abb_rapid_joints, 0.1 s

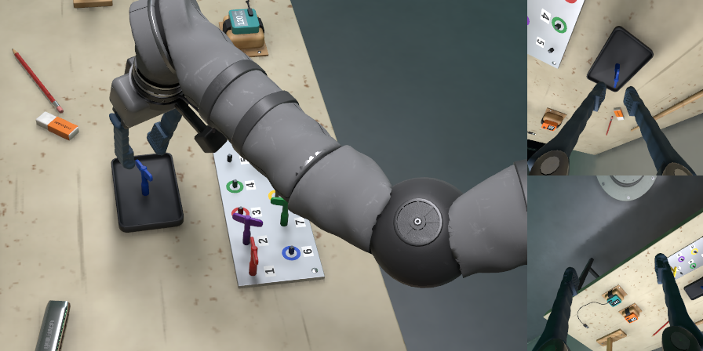R joints 88 57 -75 127 -127 127 -145, 400 -235 1036, 0 0 -100, 15 99 0, 124. L joints 66 14 -58 62 89 -96 23, 710 53 890, 24 -25 -94, 71 70 -1, 30. Camera 471 837 1678, 7 -69 -72, -99 -15 5
T_ROB_R: MoveAbsJ [87.7,57.0,-74.7,127.4,-127.4,126.7,-145.3], vmax, fine, tool0;
T_ROB_R: g_MoveTo 124.0;
T_ROB_L: MoveAbsJ [66.0,13.8,-58.1,62.4,88.6,-96.0,22.9], vmax, fine, tool0;
T_ROB_L: g_MoveTo 30.4;

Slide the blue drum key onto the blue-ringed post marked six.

T_ROB_L: MoveAbsJ [65.6,13.7,-58.1,62.2,88.2,-95.4,22.5], vmax, fine, tool0;
